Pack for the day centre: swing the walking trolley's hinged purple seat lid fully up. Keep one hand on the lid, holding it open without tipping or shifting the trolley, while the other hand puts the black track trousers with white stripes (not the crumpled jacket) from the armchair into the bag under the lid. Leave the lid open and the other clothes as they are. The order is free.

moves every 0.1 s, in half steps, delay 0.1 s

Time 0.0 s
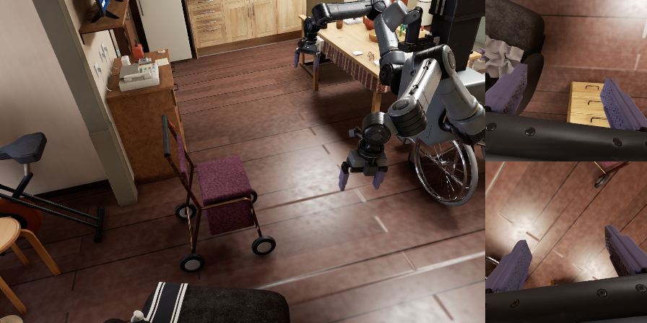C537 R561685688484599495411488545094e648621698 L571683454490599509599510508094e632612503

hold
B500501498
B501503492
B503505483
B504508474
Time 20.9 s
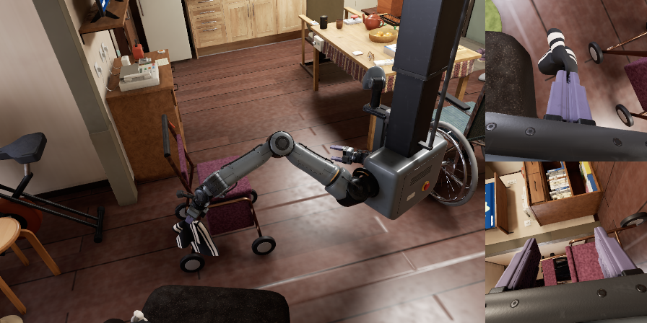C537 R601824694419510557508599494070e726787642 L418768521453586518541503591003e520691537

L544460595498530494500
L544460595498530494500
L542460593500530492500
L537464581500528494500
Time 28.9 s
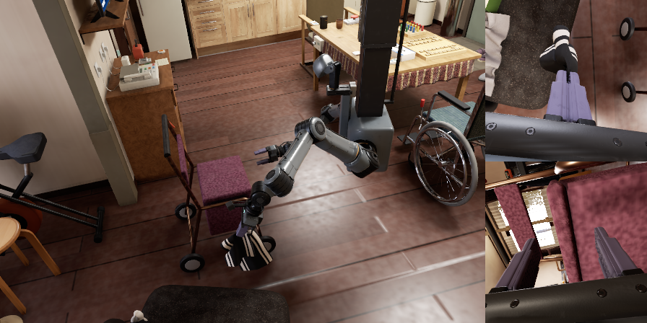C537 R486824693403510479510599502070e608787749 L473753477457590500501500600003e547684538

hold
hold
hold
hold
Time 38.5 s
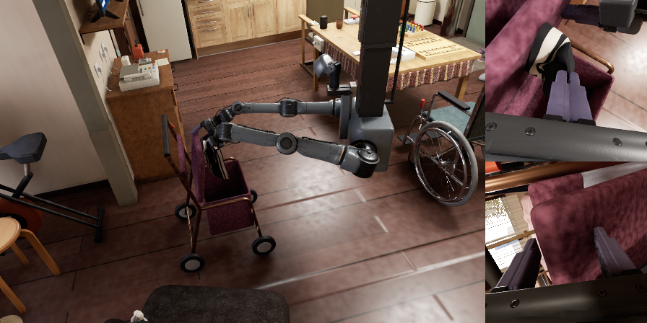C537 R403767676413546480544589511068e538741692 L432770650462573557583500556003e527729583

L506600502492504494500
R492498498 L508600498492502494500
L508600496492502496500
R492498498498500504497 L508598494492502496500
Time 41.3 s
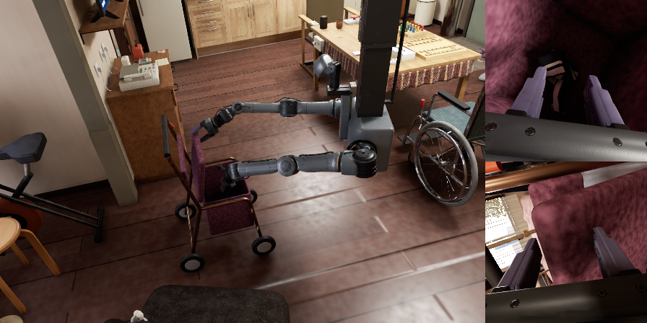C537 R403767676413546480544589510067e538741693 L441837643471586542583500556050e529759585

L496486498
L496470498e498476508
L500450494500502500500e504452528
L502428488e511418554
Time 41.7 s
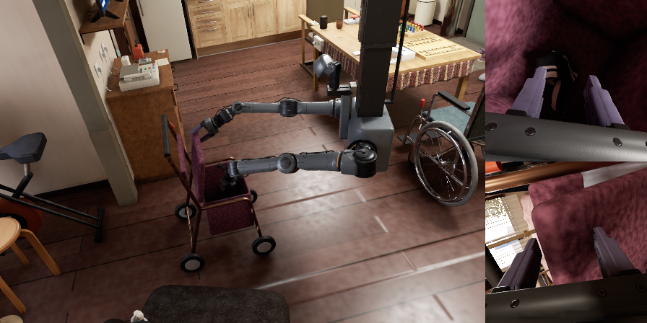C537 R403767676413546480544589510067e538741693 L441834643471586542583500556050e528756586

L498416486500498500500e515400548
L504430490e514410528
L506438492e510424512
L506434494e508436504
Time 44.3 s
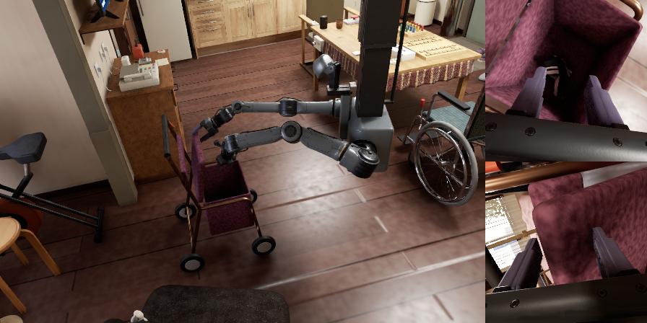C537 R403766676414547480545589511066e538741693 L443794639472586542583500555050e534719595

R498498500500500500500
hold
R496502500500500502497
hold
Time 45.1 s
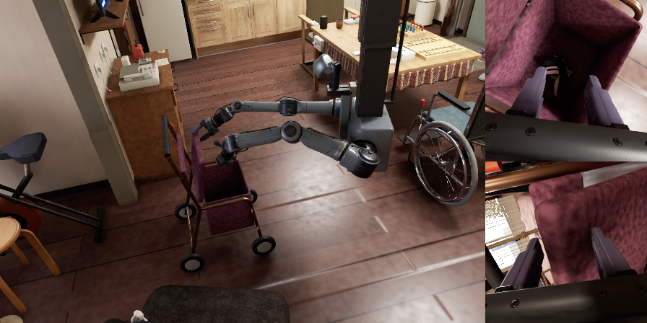C537 R404766676414548480546588511062e538740692 L443794639472586542583500555050e534719595

hold
hold
R504500502498500502500
R514492504498500506500
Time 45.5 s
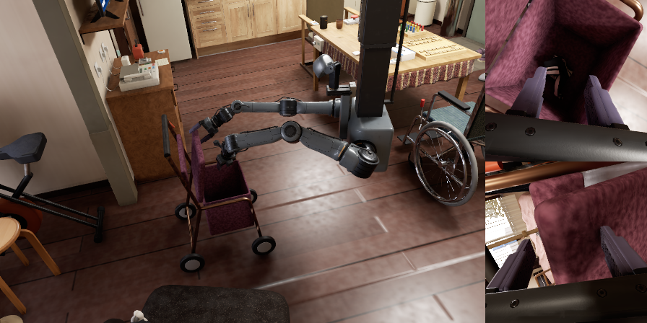C537 R403766676414547480545588511084e538740692 L442794639472586542583500555050e534719595

R528486508
R550476515498500502500
R568466517
R578464519500500500500
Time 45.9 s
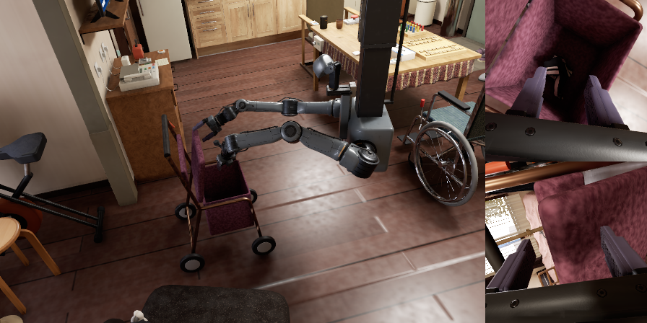C537 R412762678412544480543590510084e545751713 L443794639472586542583500555050e534719595

R580466519
R574474517
R562482513
R546488511
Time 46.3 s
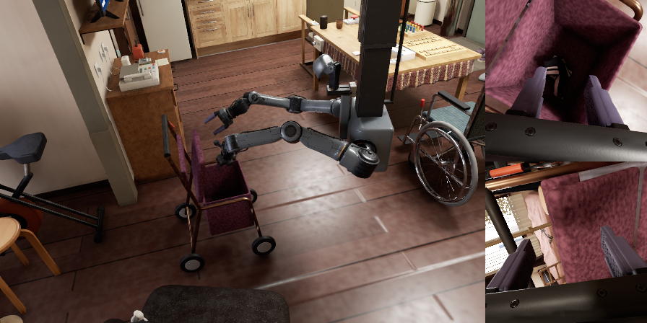C537 R429755682412544480543590510084e553755726 L443794639472586542583500555050e534719595

R534490507
R518496504
hold
hold
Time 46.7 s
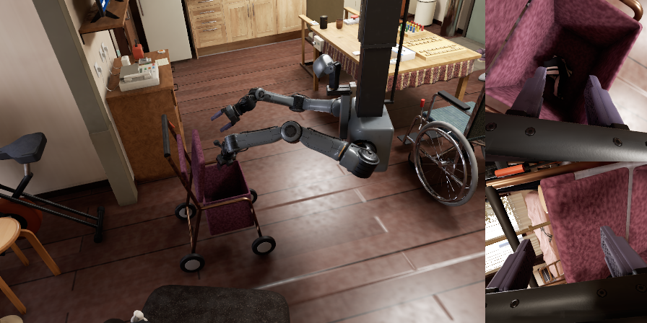C537 R435753683412544480543590510084e555755730 L443794639472586542583500555050e534719595

hold
hold
hold
hold
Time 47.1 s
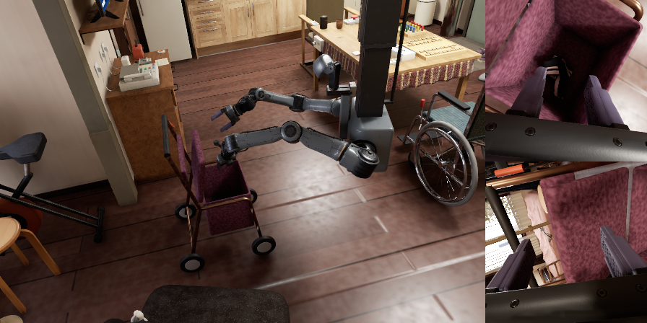C537 R435753683412544480543590510084e555755729 L443794639472586542583500555050e534719595

hold
hold
hold
hold
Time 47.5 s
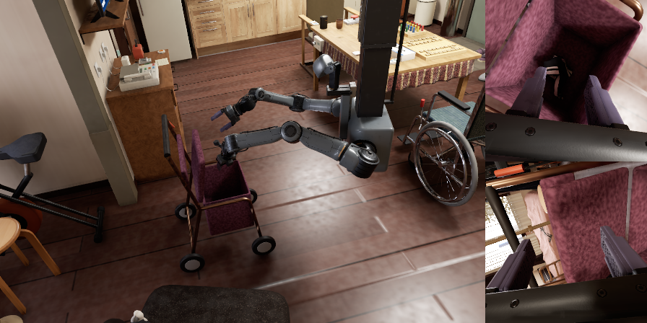C537 R435753683412544480543590510084e555755729 L443794639472586542583500555050e534719595

hold
hold
hold
hold
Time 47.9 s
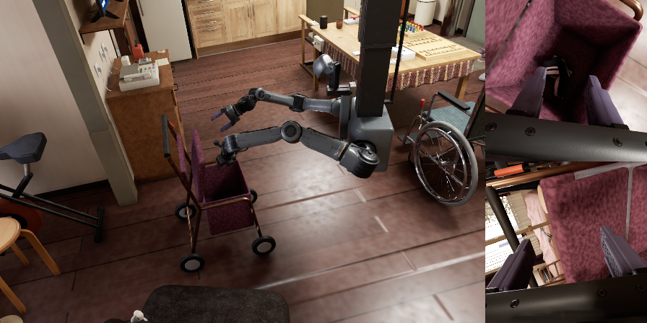C537 R435753683412544480543590510084e555755729 L443794639472586542583500555050e534719595

done
